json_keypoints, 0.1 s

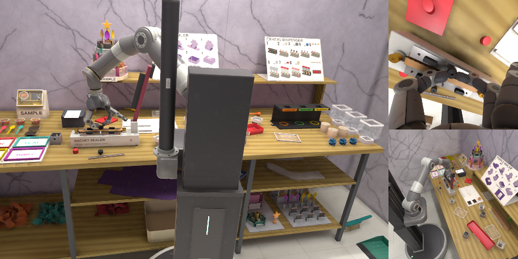R 477 501 92, 5 -7 -100, 60 -80 9, 16, tips 0 -23 158, 30 124 158, 0 16 160, -30 124 158. Base. Camera -1008 149 739, 91 -8 -40, -6 -100 7
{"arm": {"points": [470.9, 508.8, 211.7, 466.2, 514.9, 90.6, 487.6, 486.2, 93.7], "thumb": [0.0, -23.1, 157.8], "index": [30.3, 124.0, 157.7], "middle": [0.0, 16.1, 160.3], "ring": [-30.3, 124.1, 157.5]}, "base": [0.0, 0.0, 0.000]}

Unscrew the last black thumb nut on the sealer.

{"arm": {"points": [468.7, 505.3, 211.5, 468.4, 505.2, 91.1, 487.2, 496.1, 92.8], "thumb": [0.0, -13.2, 153.9], "index": [30.3, 115.9, 164.8], "middle": [0.0, 4.7, 153.3], "ring": [-30.3, 116.2, 163.8]}}
